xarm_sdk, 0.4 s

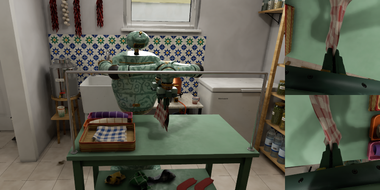R 421 145 180, 0 0 -100, 10 -99 0, 4. L 539 164 181, -1 0 -100, -11 99 0, 4. Base. Camera 1607 -30 596, -95 5 -30, 5 100 2
right.set_servo_cartesian([420.8, 144.7, 180.1, 179.8, 0.0, 5.8])
right.set_gripper_position(27)
left.set_servo_cartesian([539.4, 164.3, 180.6, 179.9, -0.4, -173.7])
left.set_gripper_position(27)
base.move(0.0, 0.0, 0.0)

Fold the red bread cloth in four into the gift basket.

right.set_servo_cartesian([432.3, 112.2, 205.1, 175.5, -0.8, 16.9])
right.set_gripper_position(34)
left.set_servo_cartesian([546.9, 147.5, 206.3, 183.7, 0.4, -162.6])
base.move(0.0, 0.1, 0.0)
